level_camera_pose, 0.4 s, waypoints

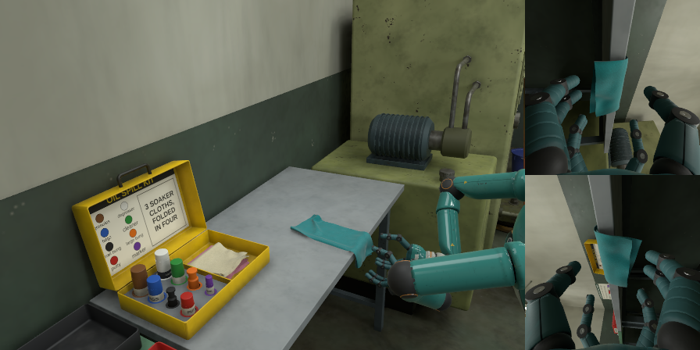R 386 824 1290, -94 -12 32, -11 99 3, 92, tips 0 -55 146, 12 54 147, -12 54 147. L 334 822 1209, -69 -12 71, 9 -99 -9, 91, tips 0 55 146, 12 -54 147, -12 -53 147. Base. Camera 1643, -2 37 93, 100 6 0
R597706573406488532489599503092t500500500i500500500m500500500 L584706552431488571509401491091t500500500i500500500m500500500 B500500500

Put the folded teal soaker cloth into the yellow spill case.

R588706579406488532489599503092 L574706557431488571509401491092t500499500i500501500
